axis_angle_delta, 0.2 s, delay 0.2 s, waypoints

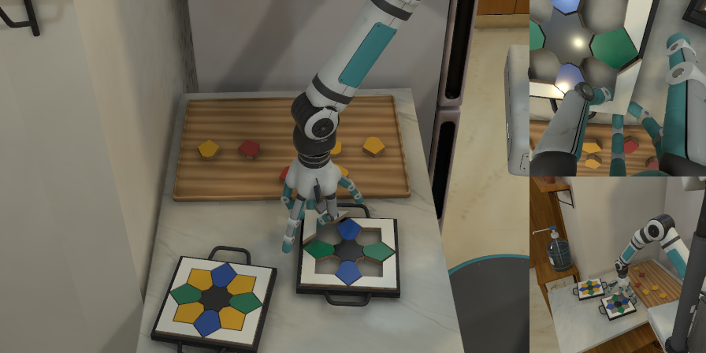R 516 237 46, 2 -1 -100, 79 -62 2, 28, tips 0 -21 146, 96 -31 142, 14 18 146, -14 19 146, -96 -31 141. Base. Camera 347 1320 1138, 17 -72 -67, -98 -20 -4

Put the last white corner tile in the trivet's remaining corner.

position: 0.0 0.2 -0.6; rotation: 0.16 0.83 0.53 0.2; gripper: 1.4; thumb: 0.0 0.5 -0.1; index: -0.1 0.0 0.0; middle: -0.2 -0.3 -0.2; ring: 0.2 -0.3 -0.1; little: 0.1 0.0 0.1
base: 0.0 0.0 0.0
